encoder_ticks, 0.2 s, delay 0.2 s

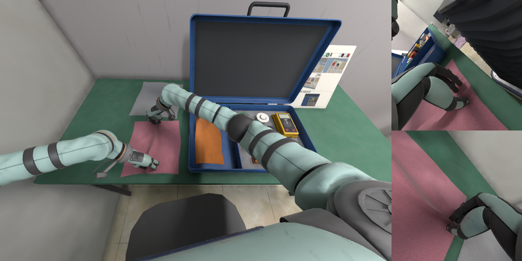R joints 67 11 -48 56 89 -69 -17, 557 83 792, 1 1 -100, 21 98 1, 7, tips 13 30 103, 18 47 105, 3 53 105. L joints 57 65 -73 122 104 -53 -29, 335 123 794, 0 0 -100, 21 98 0, 22, tips 13 -22 105, 18 -60 106, 3 -54 105. Torso joints 216. Base. Head -12 49. Camera 148 -15 1325, 52 -13 -84, -20 -98 3
2813,2170,1506,2687,3057,1263,1851,7,13,30,103,18,47,105,3,53,105,2694,2786,1220,3438,3226,1450,1714,22,13,-22,105,18,-60,106,3,-54,105,216,0,0,2048,1917,2603

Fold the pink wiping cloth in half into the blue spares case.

2811,2168,1504,2684,3056,1264,1848,11,13,27,104,18,48,105,3,54,105,2690,2792,1220,3433,3230,1449,1703,0,14,-40,99,17,-43,101,3,-50,103,216,0,0,2048,1916,2603
